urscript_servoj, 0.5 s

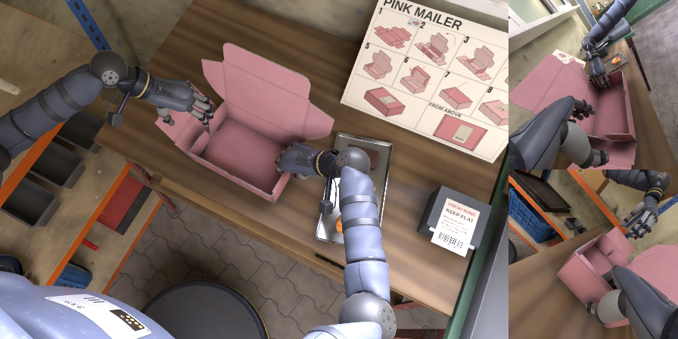R joints 46 26 -54 65 94 -66 -83, 566 -90 26, 9 17 -98, -13 98 16, 5, tips 15 39 123, 21 59 125, 4 57 125, -12 56 121, -27 55 109. L joints 41 45 -41 99 80 -67 -32, 533 168 152, 4 -8 -100, -41 91 -9, 73, tips 15 -5 124, 20 -91 126, 4 -94 125, -12 -94 122, -27 -88 110. Torso joints 767. Base. Camera 219 -228 981, 31 22 -93, 46 -89 -6
servoj([0.8076, 0.4532, -0.9386, 1.1303, 1.6489, -1.1500, -1.4497]) # right
rq_move(242) # right
set_thumb([0.015, 0.039, 0.123]) # right
set_index([0.021, 0.059, 0.125]) # right
set_middle([0.004, 0.057, 0.125]) # right
set_ring([-0.012, 0.056, 0.121]) # right
set_little([-0.027, 0.055, 0.109]) # right
servoj([0.7141, 0.7830, -0.7073, 1.7340, 1.3949, -1.1688, -0.5519]) # left
rq_move(61) # left
set_thumb([0.015, -0.005, 0.124]) # left
set_index([0.020, -0.091, 0.126]) # left
set_middle([0.004, -0.094, 0.125]) # left
set_ring([-0.012, -0.094, 0.122]) # left
set_little([-0.027, -0.088, 0.110]) # left
set_torso([0.767])
set_base([0.000, 0.000, 0.0000])

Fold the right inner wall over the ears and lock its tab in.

servoj([0.8196, 0.4607, -0.9666, 1.1672, 1.5926, -1.1353, -1.3829]) # right
rq_move(255) # right
set_thumb([0.013, 0.042, 0.122]) # right
set_index([0.021, 0.056, 0.124]) # right
set_middle([0.004, 0.055, 0.124]) # right
set_ring([-0.012, 0.055, 0.121]) # right
set_little([-0.027, 0.056, 0.109]) # right
servoj([0.6217, 0.5157, -0.8563, 1.9774, 0.6291, -1.1969, 0.2973]) # left
rq_move(104) # left
set_thumb([0.015, -0.012, 0.124]) # left
set_index([0.021, -0.085, 0.126]) # left
set_middle([0.004, -0.084, 0.125]) # left
set_ring([-0.012, -0.084, 0.122]) # left
set_little([-0.028, -0.086, 0.109]) # left
set_base([0.000, 0.000, -0.0002])
